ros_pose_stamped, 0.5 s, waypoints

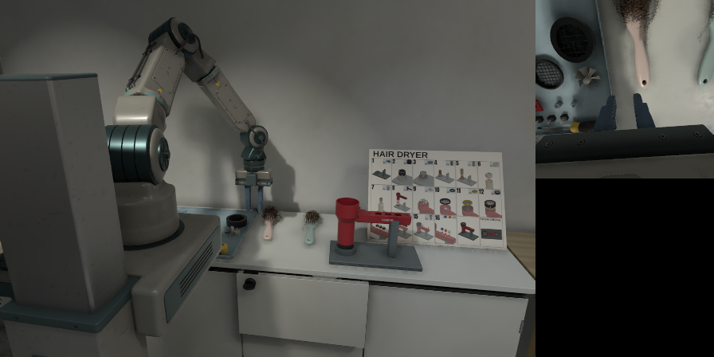R 509 -119 107, -10 0 -100, 3 -100 0, 25. Base. Camera -568 -400 557, 93 20 -31, 21 -98 -2
pose: {position: {x: 0.5088, y: -0.1190, z: 0.1074}, orientation: {x: 0.999, y: 0.013, z: -0.048, w: 0.000}}
gripper: {position: 0.0252}
base: {forward: 0.0000, left: 0.0000, turn_left: 0.000}

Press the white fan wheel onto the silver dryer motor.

pose: {position: {x: 0.5110, y: -0.0395, z: 0.0603}, orientation: {x: 1.000, y: 0.012, z: 0.001, w: 0.000}}
